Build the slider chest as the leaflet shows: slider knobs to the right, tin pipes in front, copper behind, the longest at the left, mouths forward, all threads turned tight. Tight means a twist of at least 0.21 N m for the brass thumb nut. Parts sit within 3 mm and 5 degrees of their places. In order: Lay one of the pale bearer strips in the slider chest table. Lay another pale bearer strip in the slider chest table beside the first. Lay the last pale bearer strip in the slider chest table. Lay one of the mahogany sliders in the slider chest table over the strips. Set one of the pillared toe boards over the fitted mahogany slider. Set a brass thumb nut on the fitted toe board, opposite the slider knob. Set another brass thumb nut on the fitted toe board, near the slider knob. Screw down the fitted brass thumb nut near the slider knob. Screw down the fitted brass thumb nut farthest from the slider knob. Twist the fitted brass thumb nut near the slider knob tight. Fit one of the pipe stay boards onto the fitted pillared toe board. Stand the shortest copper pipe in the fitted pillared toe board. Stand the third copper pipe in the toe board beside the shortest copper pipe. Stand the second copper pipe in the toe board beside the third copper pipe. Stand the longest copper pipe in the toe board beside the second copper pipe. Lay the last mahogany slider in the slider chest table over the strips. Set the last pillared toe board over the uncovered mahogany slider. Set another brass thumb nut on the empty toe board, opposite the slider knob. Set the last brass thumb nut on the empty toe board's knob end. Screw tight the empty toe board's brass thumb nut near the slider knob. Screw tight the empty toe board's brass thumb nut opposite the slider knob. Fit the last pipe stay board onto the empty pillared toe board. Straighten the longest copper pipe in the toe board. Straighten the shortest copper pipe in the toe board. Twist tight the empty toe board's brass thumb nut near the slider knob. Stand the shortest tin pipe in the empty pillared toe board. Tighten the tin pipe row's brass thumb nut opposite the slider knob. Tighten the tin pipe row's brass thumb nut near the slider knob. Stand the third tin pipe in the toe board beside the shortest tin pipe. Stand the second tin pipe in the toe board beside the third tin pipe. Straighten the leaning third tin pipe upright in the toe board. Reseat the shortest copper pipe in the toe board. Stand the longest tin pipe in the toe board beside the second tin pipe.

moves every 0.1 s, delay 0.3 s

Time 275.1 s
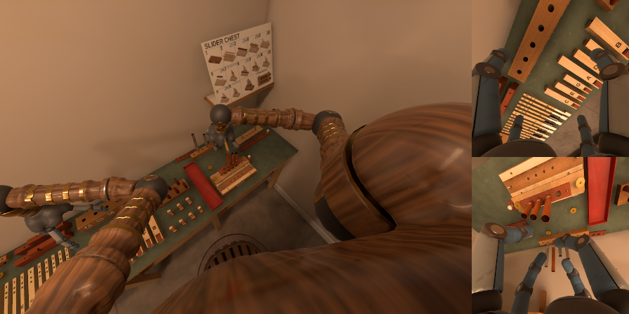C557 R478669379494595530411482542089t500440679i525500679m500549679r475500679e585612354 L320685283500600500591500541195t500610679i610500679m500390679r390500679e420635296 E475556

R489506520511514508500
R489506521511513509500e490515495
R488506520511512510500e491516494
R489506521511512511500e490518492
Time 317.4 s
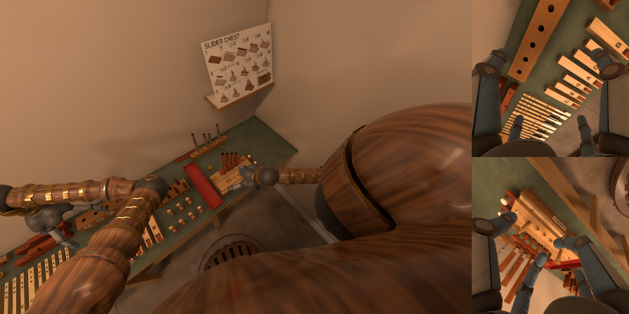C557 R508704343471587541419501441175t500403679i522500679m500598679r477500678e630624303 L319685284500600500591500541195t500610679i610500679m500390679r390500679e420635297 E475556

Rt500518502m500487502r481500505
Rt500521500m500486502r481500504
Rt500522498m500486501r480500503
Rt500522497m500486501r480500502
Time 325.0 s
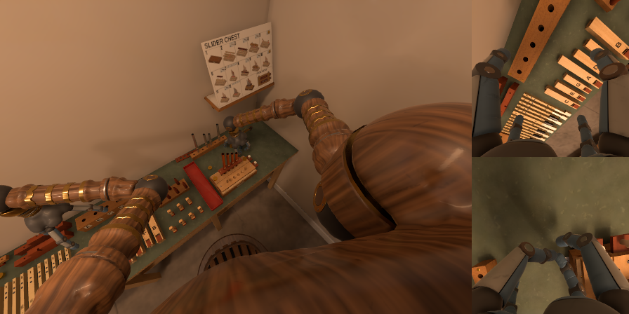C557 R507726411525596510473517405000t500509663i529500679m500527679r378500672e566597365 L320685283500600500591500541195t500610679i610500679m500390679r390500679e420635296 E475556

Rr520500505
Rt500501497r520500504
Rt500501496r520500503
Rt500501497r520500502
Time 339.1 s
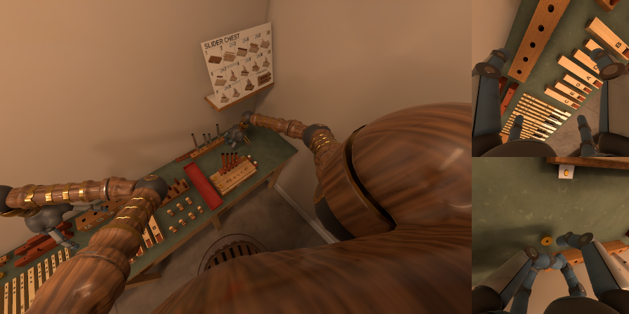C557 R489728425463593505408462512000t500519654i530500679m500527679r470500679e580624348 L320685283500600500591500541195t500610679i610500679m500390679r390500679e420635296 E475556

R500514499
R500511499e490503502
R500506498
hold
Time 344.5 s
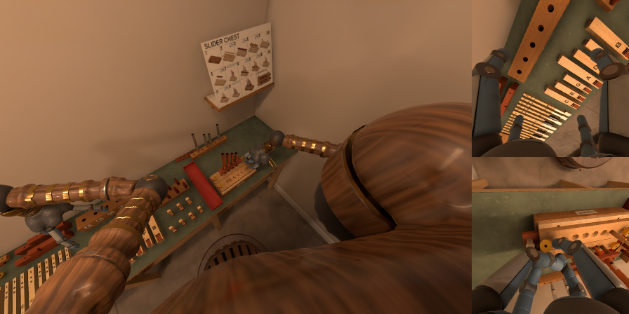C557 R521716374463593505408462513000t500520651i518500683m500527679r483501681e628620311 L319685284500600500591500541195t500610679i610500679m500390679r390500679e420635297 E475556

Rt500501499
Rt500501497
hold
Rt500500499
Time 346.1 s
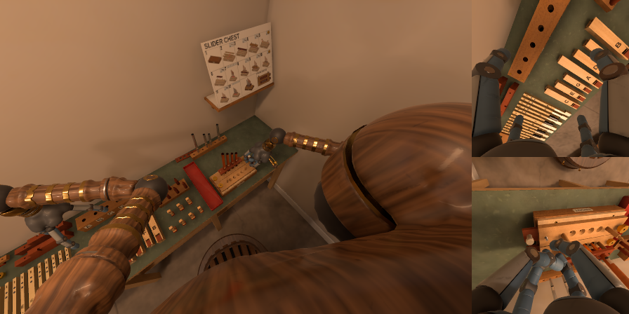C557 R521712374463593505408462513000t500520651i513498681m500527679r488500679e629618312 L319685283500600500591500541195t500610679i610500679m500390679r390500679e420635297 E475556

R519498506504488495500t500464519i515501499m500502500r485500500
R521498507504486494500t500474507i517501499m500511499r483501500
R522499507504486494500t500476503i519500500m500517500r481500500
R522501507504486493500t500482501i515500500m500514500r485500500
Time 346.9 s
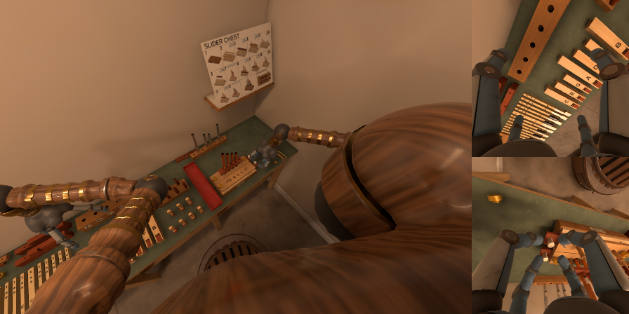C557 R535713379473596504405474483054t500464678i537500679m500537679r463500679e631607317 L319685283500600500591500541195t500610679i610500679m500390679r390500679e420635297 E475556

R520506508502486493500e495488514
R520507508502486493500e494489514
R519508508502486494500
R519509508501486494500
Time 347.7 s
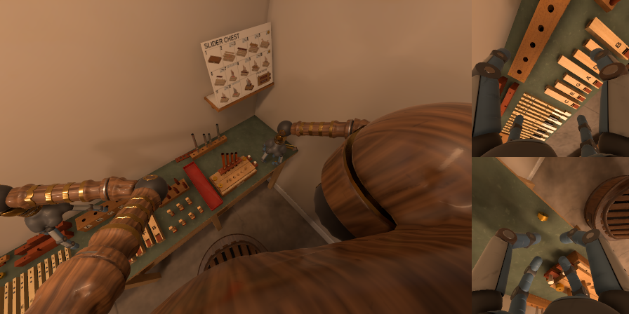C557 R552719385489599501417492445059t500460679i540500679m500540679r460500679e629596326 L319685283500600500591500541195t500610679i610500679m500390679r390500679e420635297 E475556

R515510506500488496500
R509505503501494497500
hold
hold
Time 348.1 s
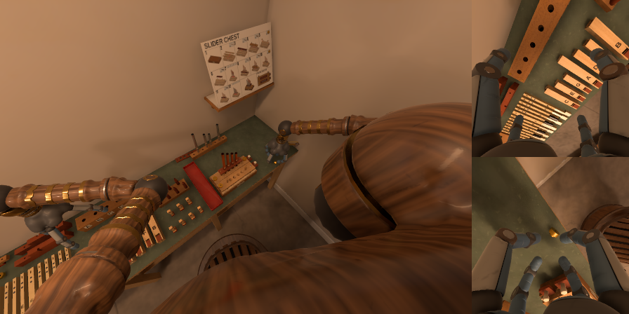C557 R562724390498600500432498427059t500460679i540500679m500540679r460500679e626594331 L319685283500600500591500541195t500610679i610500679m500390679r390500679e420635296 E475556

R499498499500500500500
R499499499
R500502498
R500509497
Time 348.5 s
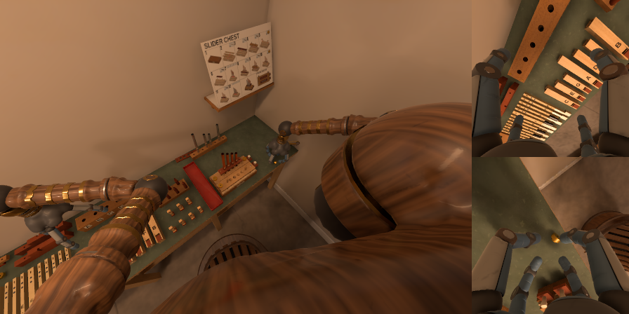C557 R563725390500600500435500424059t500460679i540500679m500540679r460500679e626594332 L319685283500600500591500541195t500610679i610500679m500390679r390500679e420635296 E475556

R500514496
R499515497
R498512499
R497505502e493503506
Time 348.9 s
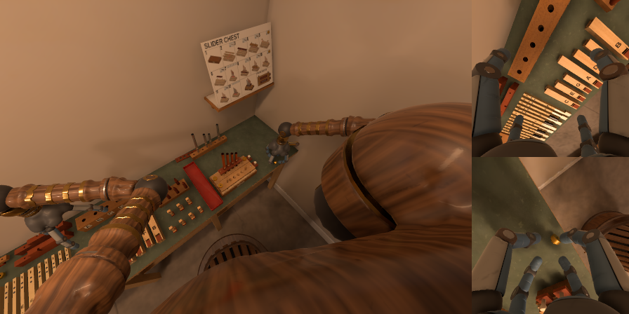C557 R563727390500600500435500424059t500460679i540500679m500540679r460500679e625595332 L319685283500600500591500541195t500610679i610500679m500390679r390500679e420635296 E475556

R495500503
R495499503
R494499502
R494499503
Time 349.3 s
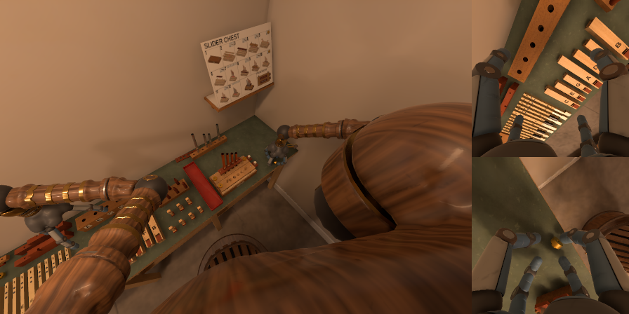C557 R562732390500600500435500424059t500460679i540500679m500540679r460500679e623598332 L319685283500600500591500541195t500610679i610500679m500390679r390500679e420635296 E475556

R496498502
R500494499
R503490496
R505489494
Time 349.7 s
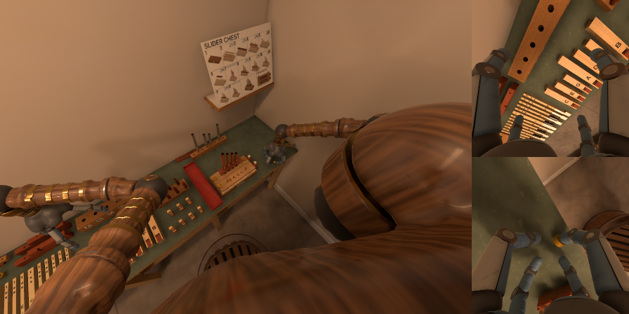C557 R560732392500600500435500424059t500460679i540500679m500540679r460500679e621599334 L319685283500600500591500541195t500610679i610500679m500390679r390500679e420635296 E475556

R505490494
R503494496
R501497498
hold
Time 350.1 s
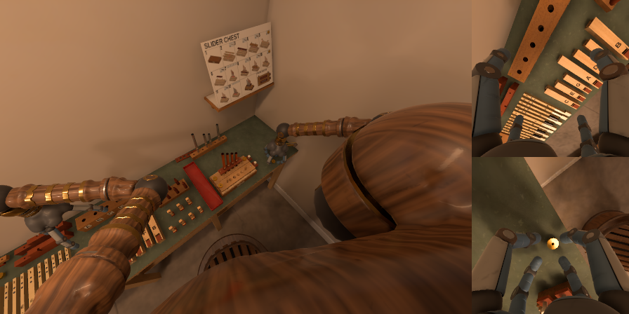C557 R562729391500600500435500424059t500460679i540500679m500540679r460500679e623597333 L319685283500600500591500541195t500610679i610500679m500390679r390500679e420635296 E475556

hold
R499503499t500503500i497500500m500496500r504500500
R499506499t500509500i491500500m500490500r509500500
R499507499t500511500i488500500m500489500r511500500
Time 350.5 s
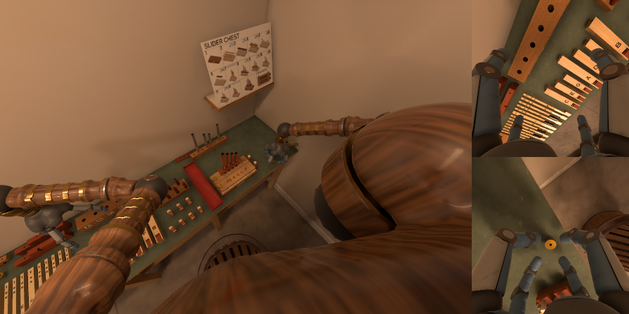C557 R562728390500600500435500424059t500460679i540500679m500540679r460500679e624596332 L319685283500600500591500541195t500610679i610500679m500390679r390500679e420635296 E475556

R499507499t500503499i495500498m500495498r505500498
R499507499t500501500i499500500m500498500r501500500
R499506499t500501500i499500500m500499500r501500500
R499505499t500506499i492500498m500492498r508500498
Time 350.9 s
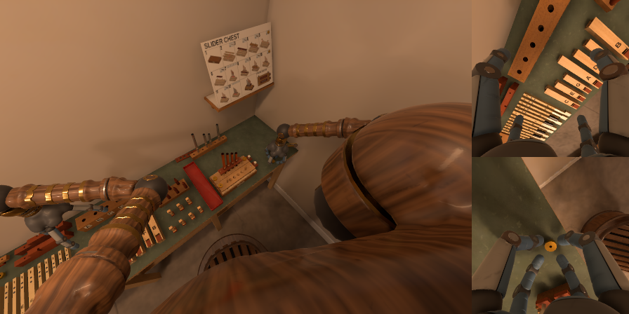C557 R562731390500600500435500424042t500469679i531500679m500531679r469500679e623597333 L319685283500600500591500541195t500610679i610500679m500390679r390500679e420635296 E475556

R500505499t500501500i499500500m500498500r501500500
R500503499t500501500i499500500m500498500r501500500
Rt500504499i494500498m500494498r506500498
Rt500501500i499500500m500499500r501500500
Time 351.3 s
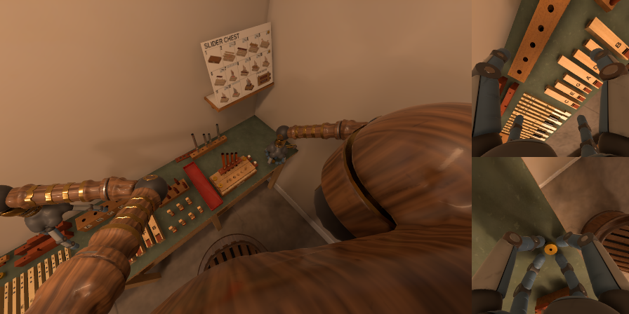C557 R562734390500600500435500424035t500472678i527500677m500527678r473500678e622600333 L319685283500600500591500541195t500610679i610500679m500390679r390500679e420635296 E475556

Rt500505498i493500497m500493497r507500497
Rt500500501i502500502m500501502r498500502
Rt500502501i499500502m500499502r501500502
Rt500501502m500499502
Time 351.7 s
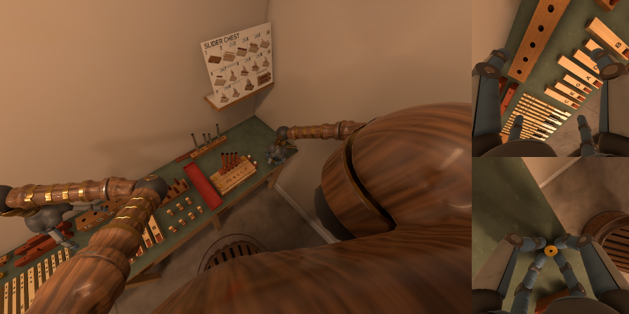C557 R562735391500600500435500424030t500474678i525500677m500524677r475500677e622601333 L319685283500600500591500541195t500610679i610500679m500390679r390500679e420635296 E475556

Rt500503501i497500501m500496501r503500501
Rt500504500i495500500m500495500r505500500
Rt500505500i495500500m500494500r505500500
Rt500501500i494500500m500499500r505500500
Rt500502499i498500499m500497498r502500499
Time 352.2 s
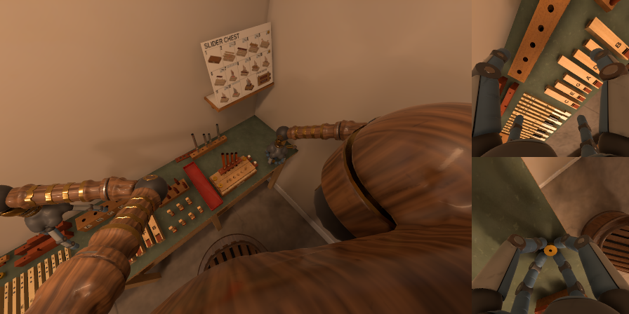C557 R562735391500600500435500424025t500477679i523500679m500521679r477500679e622601333 L319685283500600500591500541195t500610679i610500679m500390679r390500679e420635296 E475556

Rt500506496i491500495m500490494r508500495
Rt500511494i485500491m501483491r515500491
R500498499t500513493i481500489m501480489r518500490
R499493499i482500490
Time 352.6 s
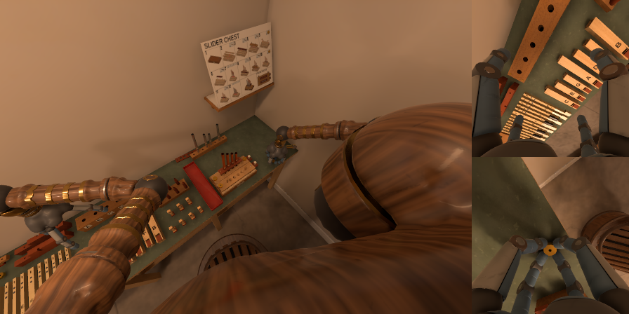C557 R562735391500600500435500424023t500478680i521500680m500520680r479500680e622600333 L319685283500600500591500541195t500610679i610500679m500390679r390500679e420635297 E475556

R498486498500501500500m500482490
R494479496500504500500e502489503
R487474493500508500500e502486504
R478473490500512500500e499491505
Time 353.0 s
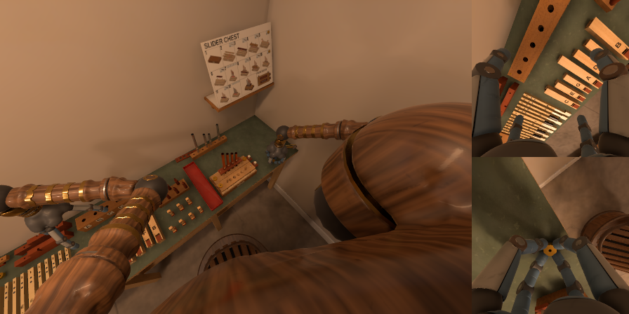C557 R562733390500600500435500424020t500479679i520500679m500519679r480500678e622600332 L319685283500600500591500541195t500610679i610500679m500390679r390500679e420635296 E475556

R472475488500515500500
R468478486499516500500
R467478487499517500500
R467480486500517500500
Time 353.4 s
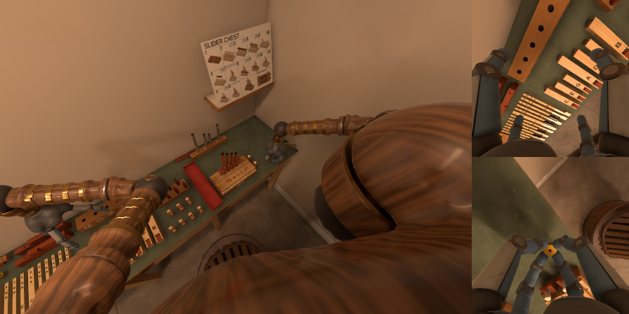C557 R555723388500600500424500435020t500479679i520500679m500519679r480500678e624595333 L319685283500600500591500541195t500610679i610500679m500390679r390500679e420635296 E475556

R466483485500517500500
R465486485500517500500
R463489486500517500500
R463495485500516500500e480516511
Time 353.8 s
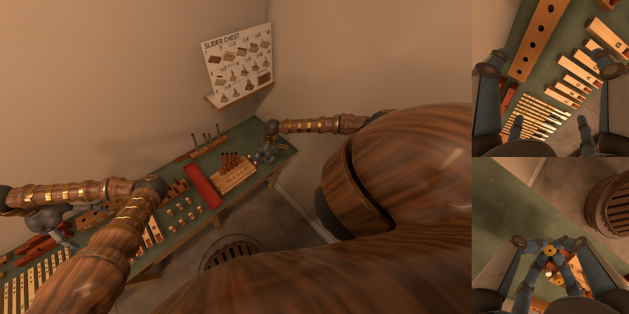C557 R541714382500600500410500456020t500479679i520500679m500519679r480500678e622596335 L319685283500600500591500541195t500610679i610500679m500390679r390500679e420635296 E475556

R466501484499515500500e480516510
R477508487500510500500
R489513492500505500500
R497509496
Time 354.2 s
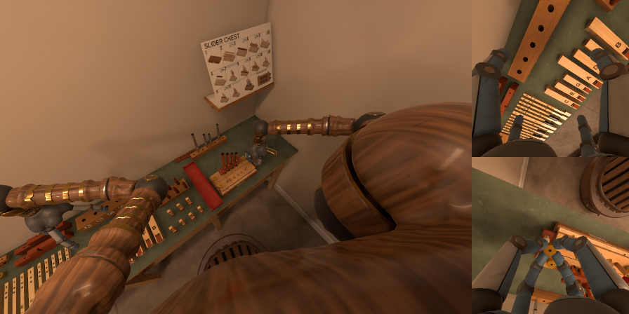C557 R525711376500600500402500480020t500479679i520500679m500519679r480500678e616601338 L319685283500600500591500541195t500610679i610500679m500390679r390500679e420635296 E475556

R500502498
Rm501482490r516501491
hold
R499500499
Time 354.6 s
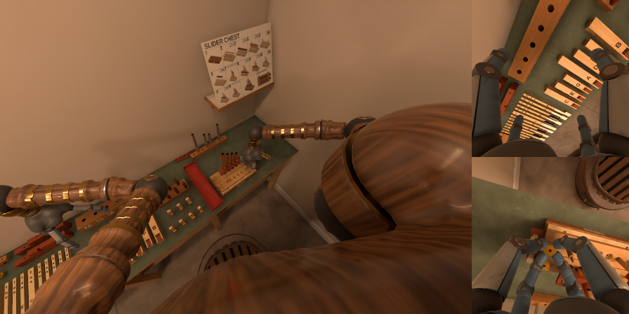C557 R520715374500600500401500488020t500479679i520500679m500519679r480500678e612607339 L320685283500600500591500541195t500610679i610500679m500390679r390500679e420635296 E475556

R499502499
R499503498
R499504498
R500504498
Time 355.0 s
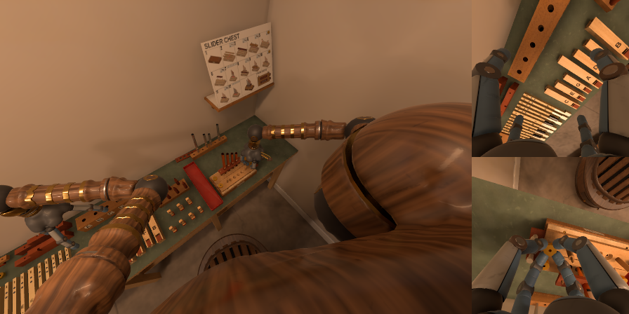C557 R520715374500600500401500487020t500479679i520500679m500519679r480500678e612607339 L320685283500600500591500541195t500610679i610500679m500390679r390500679e420635296 E475556

R500504498
R500504499
hold
hold
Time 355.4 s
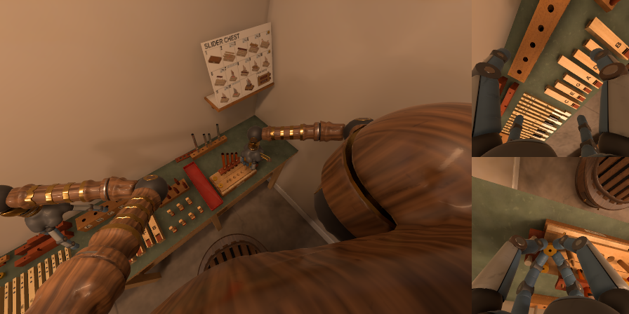C557 R520718373500600500401500487020t500479679i520500679m500519679r480500678e611608339 L320685283500600500591500541195t500610679i610500679m500390679r390500679e420635296 E475556

hold
R500500498t500509495i487499493m501487493r513500494
Rt500503499i495500498m500495498r504500498
Rt500499500i501500500m500501500r499500500
Rt500499500m500501500r499500500
Rt500498500i502500500m500502500r499500500
Rt500498500i503500500m500502500r498500500
Rt500495500i506500500m500507500r495500500
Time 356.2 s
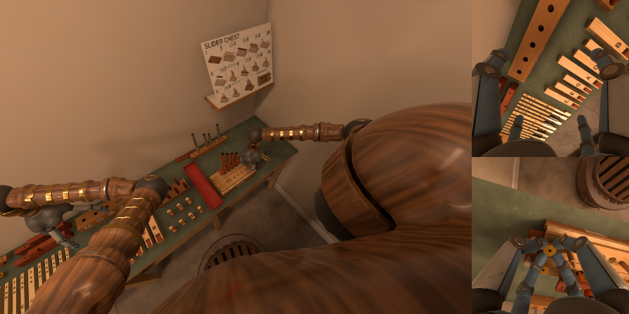C557 R520718374500600500401500487023t500478679i521500679m499520679r478500679e611609339 L320685283500600500591500541195t500610679i610500679m500390679r390500679e420635296 E475556

Rr494500499
Rm501505500r496500500
hold
R499497500
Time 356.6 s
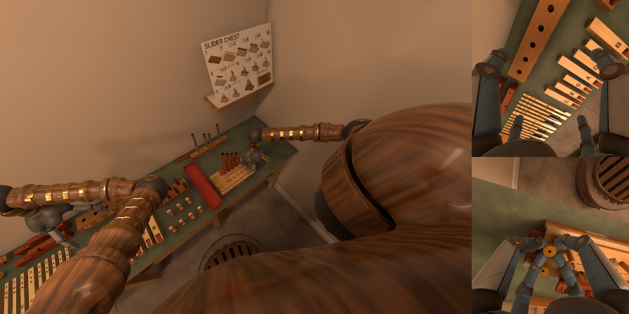C557 R520719373500600500401500487031t500474679i525500679m499524679r475500679e611609339 L320685283500600500591500541195t500610679i610500679m500390679r390500679e420635296 E475556

R499490499
R500482499
R501476499500502500500
R502474499500505501500
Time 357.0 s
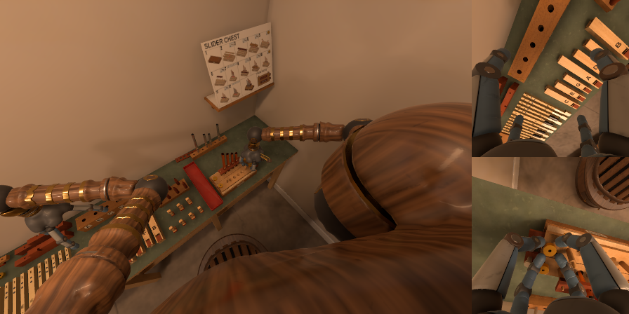C557 R520718374500600500401500487036t500472679i527500679m500527679r472500679e611609339 L320685283500600500591500541195t500610679i610500679m500390679r390500679e420635296 E475556

R504480500499510501500
R506488501498514501500
R505493502498515501500e504502496
R505494502498516501500
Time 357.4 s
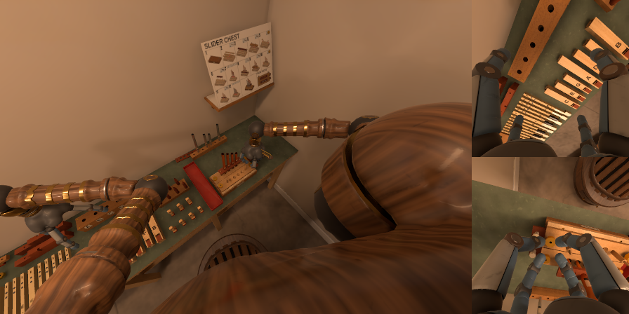C557 R521708374499600500400499493036t500472679i527500679m500528679r472500679e614605339 L320685283500600500591500541195t500610679i610500679m500390679r390500679e420635296 E475556

R503494502498516501500
R501495503498516500500
R501496502498515500500
R501496502498514500500
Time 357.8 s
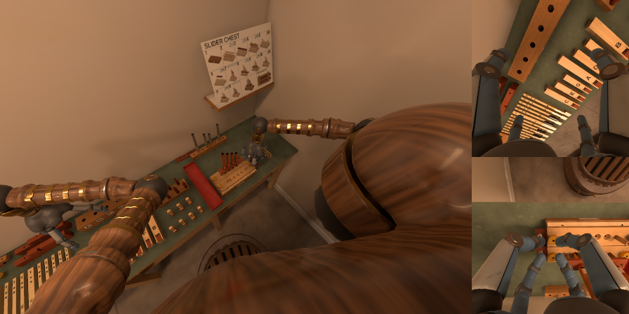C557 R523705375497600497401498517036t500472679i527500679m500528679r472500679e617605336 L319685283500600500591500541195t500610679i610500679m500390679r390500679e420635296 E475556

R501496501499509500500
hold
R499499499500500500500
hold
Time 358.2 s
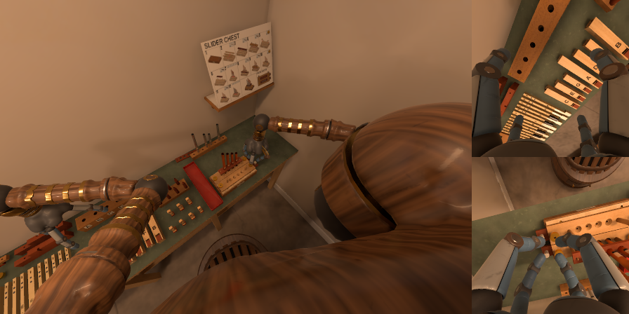C557 R524703376496600495407498536036t500472679i527500679m500528679r472500679e617608334 L319685283500600500591500541195t500610679i610500679m500390679r390500679e420635297 E475556

Ri501500500m500501500r499500500
Rt500488504i517500506m500512504r483500506
Rt500462508i556500507m500538507r444500507
Rt500440505i596500492m500565504r405500492
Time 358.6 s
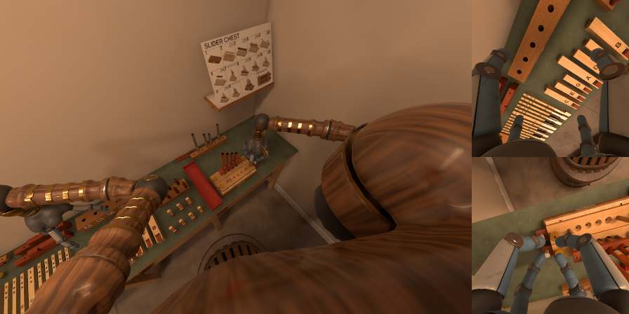C557 R524703376496600494408498539036t500472679i527500679m500528679r472500679e617609333 L319685283500600500591500541195t500610679i610500679m500390679r390500679e420635297 E475556

Rt500441498i595500478m500569496r406500478
Rt500454492i562500476m500549492r438500476
Rt500473493r472500483
Ri510500492r490500492
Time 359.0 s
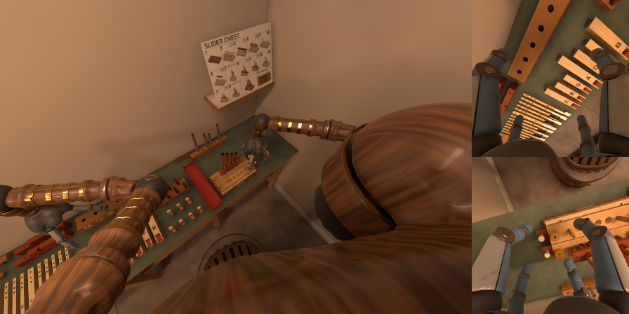C557 R524703376496600494408498539104t500437687i577500687m500561687r423500687e617609333 L319685283500600500591500541195t500610679i610500679m500390679r390500679e420635297 E475556

Ri510500492r491500492
hold
Rt500501500
Rt500506500m500497500
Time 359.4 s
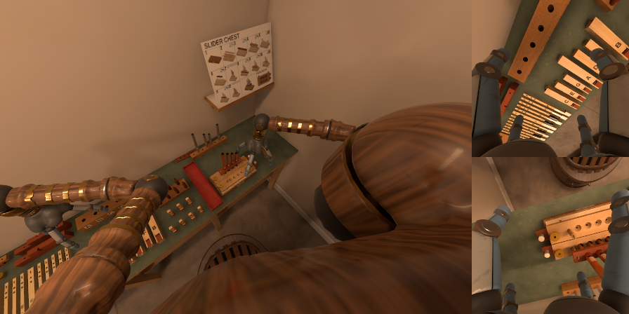C557 R524703376496600494408498539195t500389679i640500663m500609679r360500662e617609333 L319685283500600500591500541195t500610679i610500679m500390679r390500679e420635297 E475556

Rt500511500m500491500
Rt500512500m500488500
Rt500510500m500488500
Rt500507500m500489500
Rt500506500m500488500
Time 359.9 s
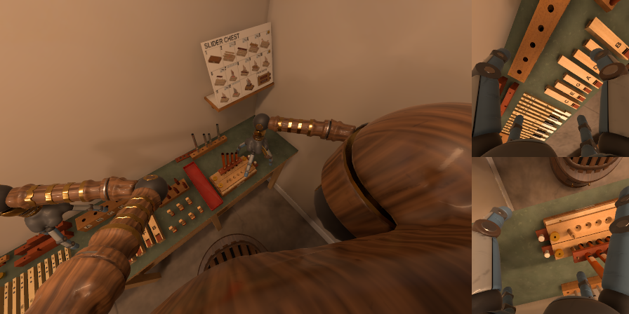C557 R524703376496600494408498539191t500395679i646500657m500605679r354500657e617609333 L319685283500600500591500541195t500610679i610500679m500390679r390500679e420635297 E475556

Rt500505500m500488500
Rt500506500m500488500
Rt500507500m500488500
Rt500508500m500488500
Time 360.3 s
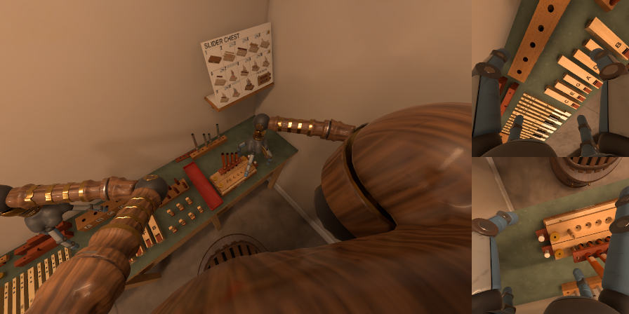C557 R524703376496600494408498539164t500406679i646500657m500590679r354500657e617609333 L319685283500600500591500541195t500610679i610500679m500390679r390500679e420635297 E475556

Rt500508500m500488500
Rt500508500m500488500
Rt500508500m500488500
Rt500509500m500488500
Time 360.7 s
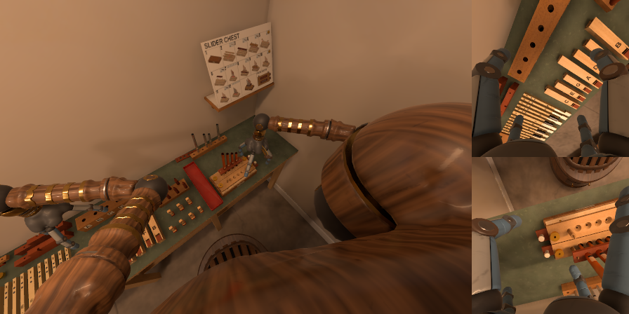C557 R524703376496600494408498539141t500415679i646500657m500576679r354500657e617609333 L319685283500600500591500541195t500610679i610500679m500390679r390500679e420635297 E475556

Rt500509500m500488500
Rt500510500m500488500
Rt500511500m500488500
Rt500512500m500488500
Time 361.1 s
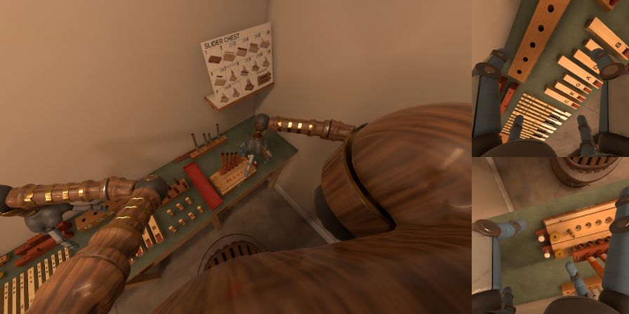C557 R524703376496600494408498539117t500425679i646500657m500562679r354500657e617609333 L319685283500600500591500541195t500610679i610500679m500390679r390500679e420635297 E475556

Rt500512500m500488500
Rt500513500m500487500
Rt500513500m500487500
Rt500513500m500487500
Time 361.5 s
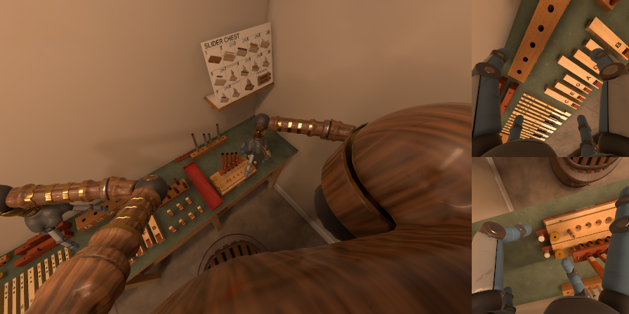C557 R524703376496600494408498539090t500438679i646500657m500548679r354500657e617609333 L319685283500600500591500541195t500610679i610500679m500390679r390500679e420635297 E475556

Rt500513500m500487500
Rt500513500m500487500
Rt500513499m500493499
Rt500513499m500494499
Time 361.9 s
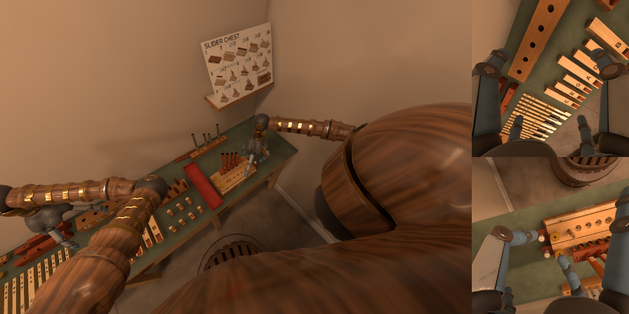C557 R524703376496600494408498539059t500454679i646500657m500533679r354500657e617609333 L319685283500600500591500541195t500610679i610500679m500390679r390500679e420635297 E475556

Rt500513500
Rt500501499m500496498r500500501
Rt500505497i497500502m500487494r504500504
Rt500504500i499500500m500500501r501500501
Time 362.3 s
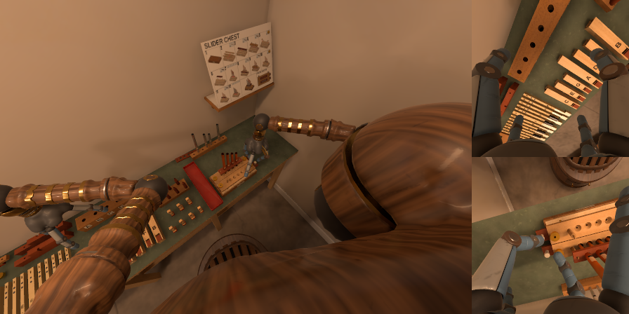C557 R524703376496600494408498539032t500471679i646500657m500522679r354500657e617609333 L319685283500600500591500541195t500610679i610500679m500390679r390500679e420635297 E475556

Rt500507498i499500501m500494497r502500501
Rt500512495i494500505m500488492r503500502
Rt500500501i501500499m500504502r497500497
Rt500500501i499500500m500500501r495500496
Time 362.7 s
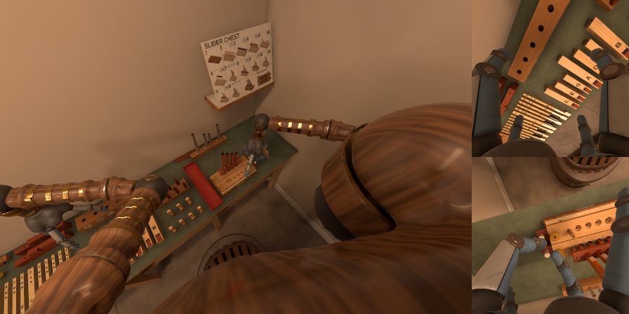C557 R524703376496600494408498539016t500478677i644500659m500514676r356500660e617609333 L319685283500600500591500541195t500610679i610500679m500390679r390500679e420635297 E475556

Rt500494504i505500496m500512506r492500493
Rr495500496
Rr497500497
R500498499
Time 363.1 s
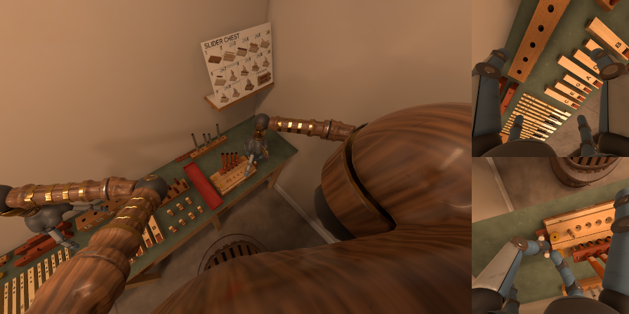C557 R524703376496600494408498539011t500483677i643500660m500513676r360500663e617609333 L319685283500600500591500541195t500610679i610500679m500390679r390500679e420635297 E475556

hold
Rr497500497
hold
hold
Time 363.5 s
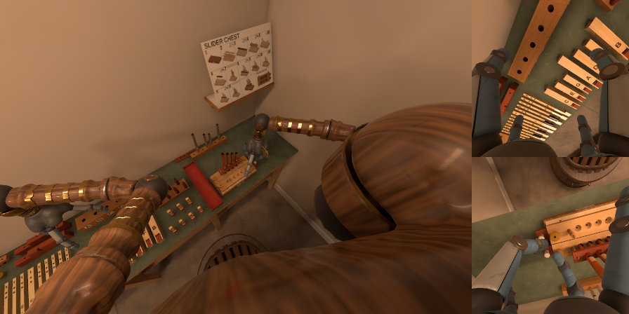C557 R524703376496600494408498539020t500480679i646500657m500520678r356500659e617609333 L319685283500600500591500541195t500610679i610500679m500390679r390500679e420635297 E475556

R499498498
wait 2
R500499499
R500499499500501500500
R500503499499507501500
R501506499499513501500
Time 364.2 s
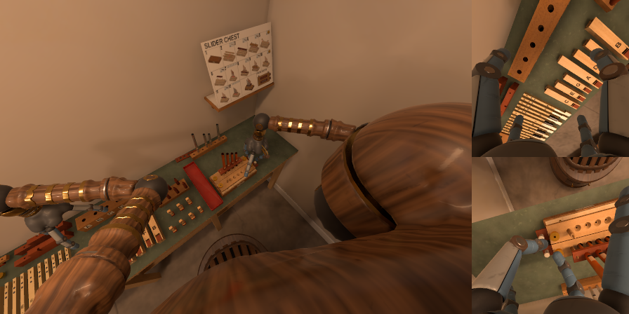C557 R524703376496600494408498539020t500480679i646500657m500520678r357500660e617609333 L319685283500600500591500541195t500610679i610500679m500390679r390500679e420635297 E475556

R501507500498516501500
R502506500498516501500e499510494
R501506500498516501500e499510494
R501505500498516501500e498511494
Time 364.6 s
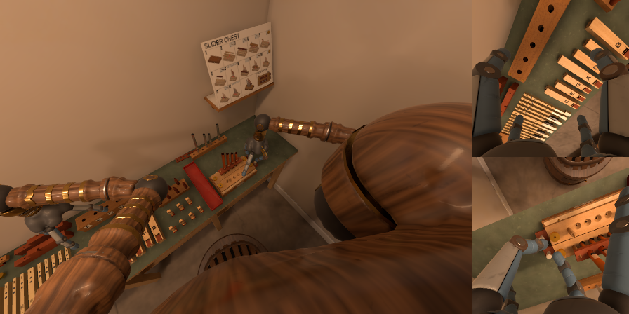C557 R524705376494600494414498550020t500480679i646500657m500520678r357500660e617611332 L319685283500600500591500541195t500610679i610500679m500390679r390500679e420635296 E475556

R501506499498516501500e498512493
R500509499498515500500
R500515499499511500500
R500520499500506500500
